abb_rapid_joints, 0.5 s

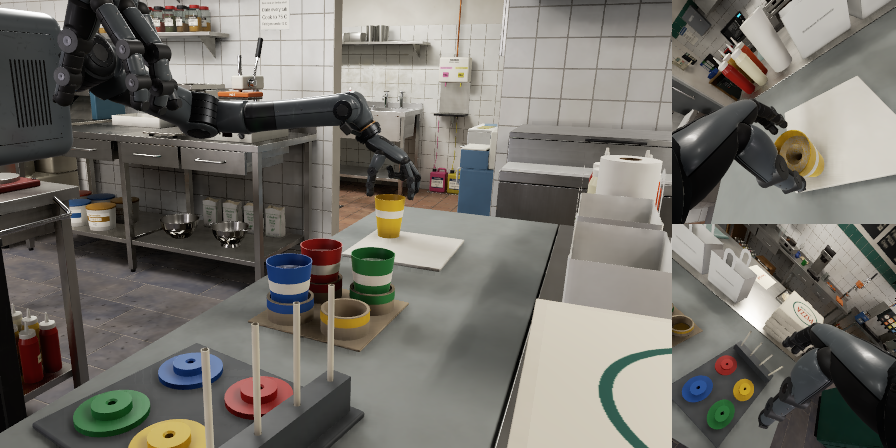R joints 77 94 -55 131 80 -75 61, 535 -224 367, 0 0 -100, 100 0 0, 96, tips 17 -13 122, 29 106 123, 6 107 125, -18 107 121. L joints 19 62 -4 73 60 -60 2, 601 604 116, -1 0 -100, -99 -16 1, 80, tips 17 1 124, 28 -95 125, 6 -96 125, -13 -40 67. Torso joints 760. Camera 923 -662 392, -33 91 -26, 94 34 1
T_ROB_R: MoveAbsJ [76.7,93.6,-55.4,131.2,80.0,-74.5,61.1], vmax, fine, tool0;
T_ROB_R: g_MoveTo 96.0;
T_ROB_R: Set_thumb [16.8,-12.7,121.9];
T_ROB_R: Set_index [29.1,106.0,123.5];
T_ROB_R: Set_middle [5.6,107.0,124.6];
T_ROB_R: Set_ring [-18.0,106.8,121.1];
T_ROB_L: MoveAbsJ [18.9,62.2,-4.1,72.8,59.8,-59.7,1.9], vmax, fine, tool0;
T_ROB_L: g_MoveTo 80.1;
T_ROB_L: Set_thumb [16.9,1.3,123.7];
T_ROB_L: Set_index [28.0,-94.8,125.0];
T_ROB_L: Set_middle [5.6,-95.8,124.9];
T_ROB_L: Set_ring [-13.1,-40.0,66.7];
Set_torso [759.6];

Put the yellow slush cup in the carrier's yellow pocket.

T_ROB_R: MoveAbsJ [76.7,93.5,-55.4,131.2,80.0,-74.5,61.1], vmax, fine, tool0;
T_ROB_L: MoveAbsJ [18.6,60.8,-5.0,71.4,59.0,-57.7,1.3], vmax, fine, tool0;
T_ROB_L: g_MoveTo 64.9;
T_ROB_L: Set_thumb [17.0,-6.4,123.8];
T_ROB_L: Set_index [27.6,-87.0,125.0];
T_ROB_L: Set_middle [5.6,-86.9,124.9];
T_ROB_L: Set_ring [-13.1,-40.0,66.8];
